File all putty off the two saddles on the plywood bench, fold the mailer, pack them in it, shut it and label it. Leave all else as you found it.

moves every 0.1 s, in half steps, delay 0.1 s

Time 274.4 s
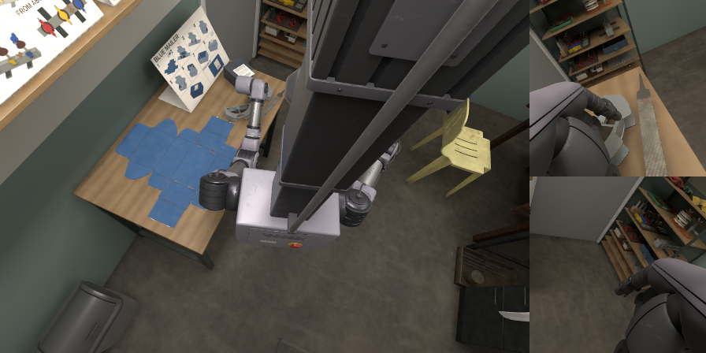C564 R681756473499600502468498595071t515488623i526604625m505544574r489540566l473538559e642717388 L521762475522597494474500403065t515508624i525399626m505457574r489460566l473463559e508756386

B478509562
B476510568
B476510571
B475511573
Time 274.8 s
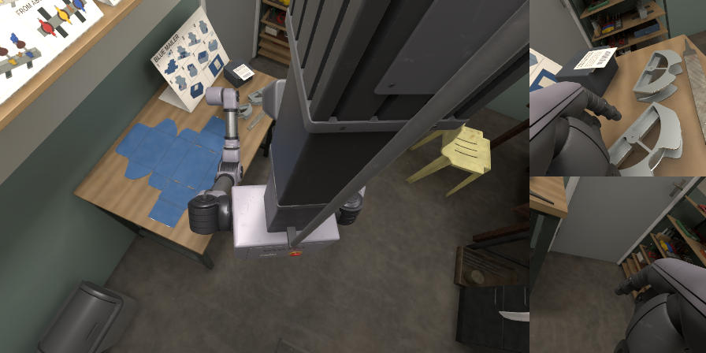C564 R643756488499600502450498587071t515488623i526604625m505544574r489540566l473538559e621717397 L486762459523597498493500400065t515508624i525399626m505457574r489460566l473463559e490756370

B473511577
B471511581
B471512583
B471512582
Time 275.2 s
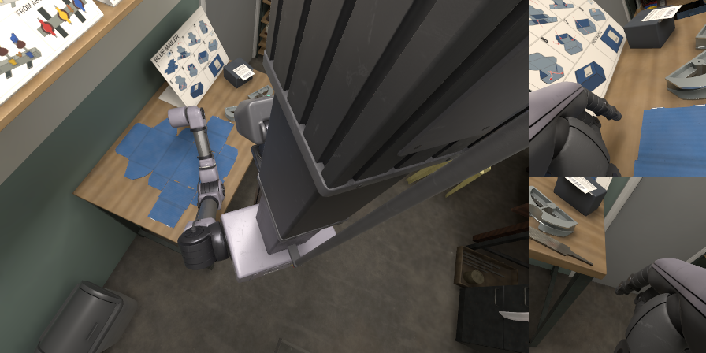C564 R594755497499600501432498573071t515488623i526604625m505544574r489540566l473538559e594717403 L448762432522597504516500401065t515508624i525399626m505457574r489460566l473463559e473756345

B472511580
B472511581
B473511579
B473511576
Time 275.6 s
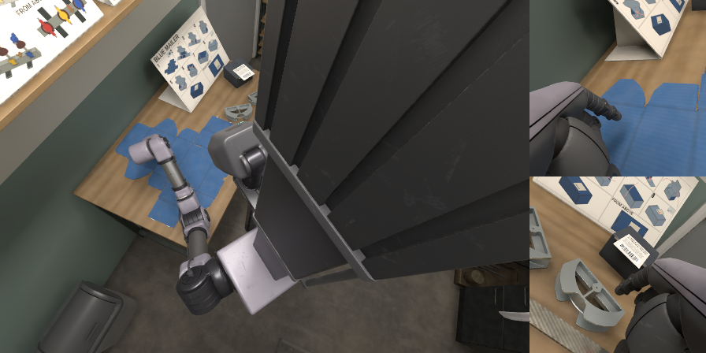C564 R541755492498600501415498553071t515488623i526604625m505544574r489540566l473538559e564717401 L416762393521597509540500409065t515508624i525399626m505457574r489460566l473463559e461756315

B474511574
B476510570
B477510567
B478509561
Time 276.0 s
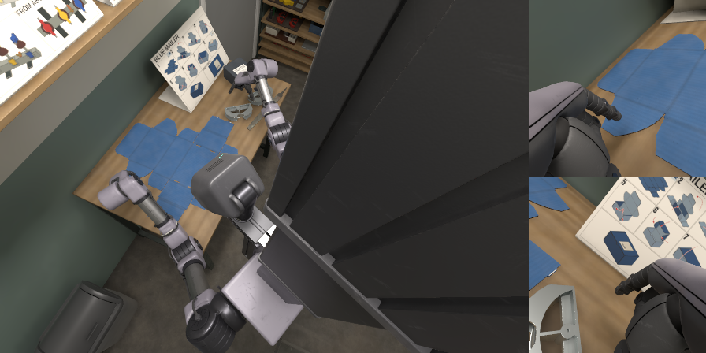C564 R495756476498600500405498533071t515488623i526604625m505544574r489540566l473538559e538717393 L395762351518597514560500420065t515508624i525399626m505457574r489460566l473463559e457756286

B480508556
B483507549
B485507544
B488506536
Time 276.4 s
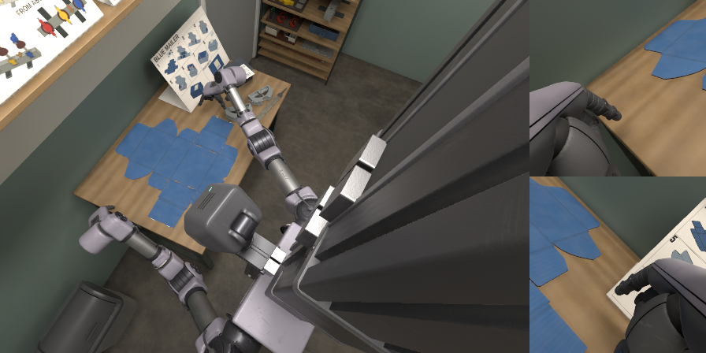C564 R463756458498600500401498516071t515488623i526604625m505544574r489540566l473538559e520717384 L387762317516597516573500432065t515508624i525399626m505457574r489460566l473463559e459756264

B490505529
B493503522
B495502514
B498501506
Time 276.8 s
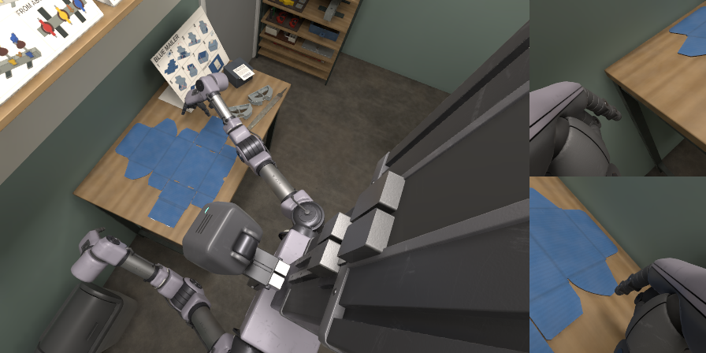C564 R447756445498600500400498506071t515488623i526604625m505544574r489540566l473538559e511717377 L385762298514597518579500439065t515508624i525399626m505457574r489460566l473463559e462756252

hold
hold
hold
hold
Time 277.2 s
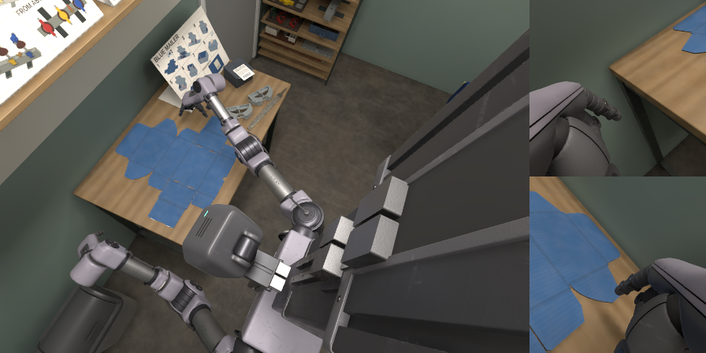C564 R445756444498600500400498505071t515488623i526604625m505544574r489540566l473538559e510717376 L385762296514597518580500440065t515508624i525399626m505457574r489460566l473463559e462756251

hold
B496495509
B488485525
B481476540
